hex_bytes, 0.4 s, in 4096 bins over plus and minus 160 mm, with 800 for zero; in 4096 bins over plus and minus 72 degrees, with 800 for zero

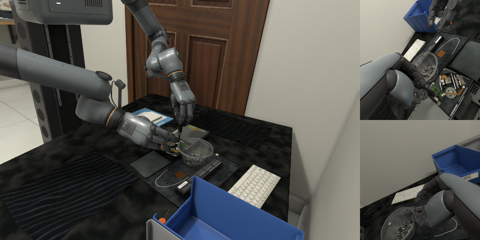R -17 323 556, 72 50 48, 56 -1 -83, 8, tips 16 29 123, 25 64 125, 6 44 75, -13 40 67. L 27 344 715, 5 100 2, -53 1 85, 8, tips 16 -34 123, 24 -57 124, 6 -59 124, -14 -43 56. Base. Camera 960, 3 44 90, 100 -7 0

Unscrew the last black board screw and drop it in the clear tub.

803809801800800800EB18008008008008008008008008008008008008107E67FF7A27DD280FFF800800800800800800800800800800800800800800800
